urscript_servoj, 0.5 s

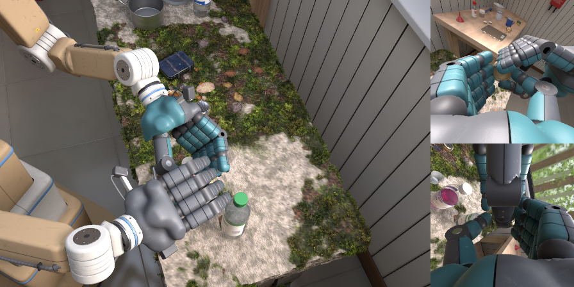R joints 32 -9 75 54 -67 -40, 633 138 308, 33 88 -34, 47 16 87, 45, tips 0 -37 180, 43 34 184, 14 34 184, -14 34 184, -43 34 184. L joints 6 10 113 37 -53 87, 616 163 313, 82 -44 -36, -32 -88 34, 38, tips 0 34 180, 43 -30 184, 14 -30 184, -14 -30 184, -43 -30 184. Torso joints 689. Camera 781 -204 1094, -19 49 -85, 89 45 7
servoj([0.5523, -0.1572, 1.3153, 0.9453, -1.1649, -0.6954]) # right
rq_move(181) # right
set_thumb([0.000, -0.037, 0.180]) # right
set_index([0.043, 0.034, 0.184]) # right
set_middle([0.014, 0.034, 0.184]) # right
set_ring([-0.014, 0.034, 0.184]) # right
set_little([-0.043, 0.034, 0.184]) # right
servoj([0.1023, 0.1755, 1.9642, 0.6458, -0.9280, 1.5205]) # left
rq_move(193) # left
set_thumb([0.000, 0.034, 0.180]) # left
set_index([0.043, -0.030, 0.184]) # left
set_middle([0.014, -0.030, 0.184]) # left
set_ring([-0.014, -0.030, 0.184]) # left
set_little([-0.043, -0.030, 0.184]) # left
set_torso([0.689])

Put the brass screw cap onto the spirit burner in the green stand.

servoj([0.5523, -0.1568, 1.3144, 0.9489, -1.1661, -0.6972]) # right
rq_move(205) # right
set_thumb([0.000, -0.027, 0.178]) # right
set_index([0.043, 0.029, 0.183]) # right
set_middle([0.014, 0.029, 0.183]) # right
set_ring([-0.014, 0.029, 0.183]) # right
set_little([-0.043, 0.029, 0.183]) # right
servoj([0.0985, 0.1767, 1.9693, 0.6444, -0.9286, 1.5219]) # left
rq_move(195) # left
set_thumb([0.000, 0.033, 0.181]) # left
